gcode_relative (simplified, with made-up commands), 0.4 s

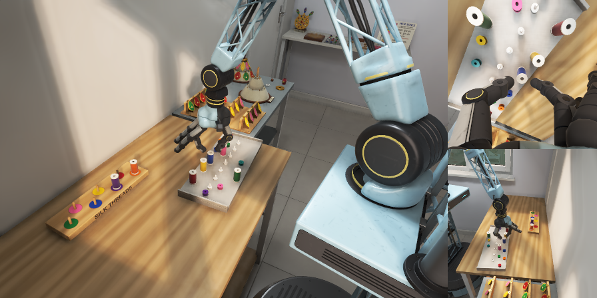R 607 -73 94, 3 3 -100, 70 71 4, 33, tips 0 -29 176, 30 124 157, 0 27 178, -30 122 159. Camera 94 637 713, 44 -69 -58, -81 -58 6

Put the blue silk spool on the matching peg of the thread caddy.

G91 G1 X-0.2 Y0.7 Z-19.0 A0.0 B0.0 C0.0 S33.0
